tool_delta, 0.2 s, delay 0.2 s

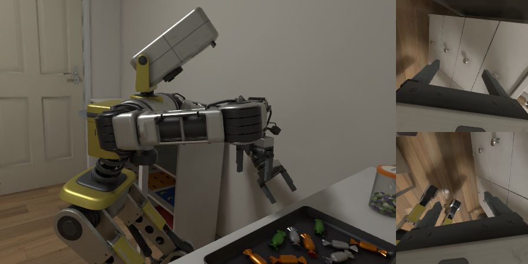R 199 310 811, 5 100 -7, 64 -9 -76, 100. L 352 437 937, 49 66 -57, 43 -75 -50, 100. Base. Camera 1142, 2 23 97, 100 -7 0

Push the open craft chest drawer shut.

R499498500500500500500 L500498494501499500500
